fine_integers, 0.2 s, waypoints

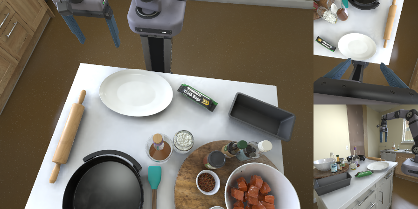R 432 -82 331, 0 0 -100, 0 -100 0, 113. Camera 823 201 807, -37 -11 -92, -16 99 -5
43173,-8229,33079,31411,-11,3,11331

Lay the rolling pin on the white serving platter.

43943,-8739,32579,31415,-8,0,8631
